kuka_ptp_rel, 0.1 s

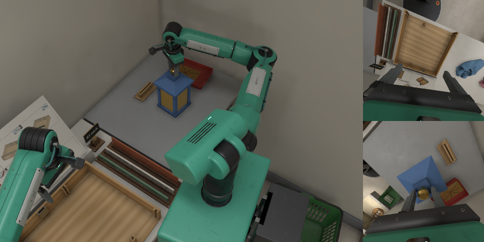R joints 36 89 -28 99 -90 97 -44, 463 -611 238, 0 -1 -100, 81 -59 1, 40. L joints 119 34 -92 107 -63 97 -106, 489 108 414, 0 0 -100, 0 100 0, 110. Torso joints 645. Base. Camera -16 390 1316, 24 -56 -79, -91 -41 1

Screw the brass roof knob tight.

R: PTP_REL {A1 0.04, A2 -0.18, A3 0.01, A4 0.00, A5 -0.08, A6 0.12, A7 -0.09}
R: GRIP(0.5)
